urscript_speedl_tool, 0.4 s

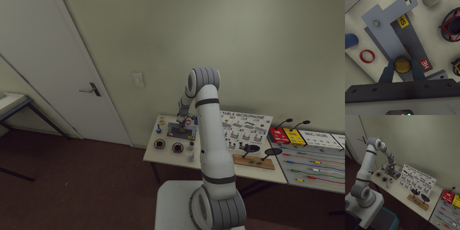R 80 742 602, 0 100 1, -60 1 -80, 37. Base. Camera 848, 0 72 69, 100 0 0

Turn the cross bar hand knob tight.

speedl(in_tool([-0.001, 0.000, -0.001, 0.00, 0.00, 1.16]), a=5)
rq_move(149)
set_base([0.000, 0.000, 0.000])
